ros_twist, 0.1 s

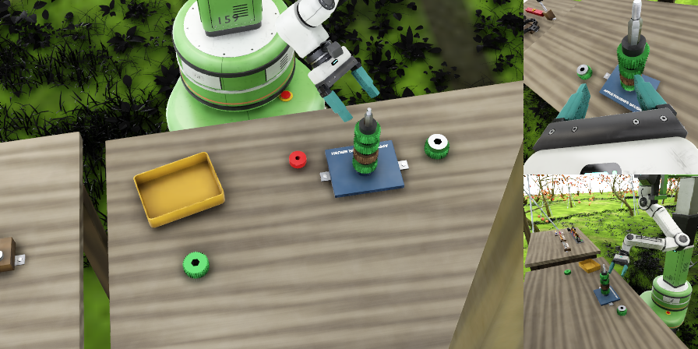R 704 205 152, 67 48 -57, 58 -82 0, 80. Base. Camera 1765 -123 1522, -56 5 -83, 18 98 -6

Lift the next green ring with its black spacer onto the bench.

twist: {linear: {x: 0.105, y: -0.063, z: 0.031}, angular: {x: 0.00, y: 0.00, z: -0.15}}
gripper: {position: 0.080}
cmd_vel: {linear: {x: 0.000, y: 0.000}, angular: {z: 0.00}}
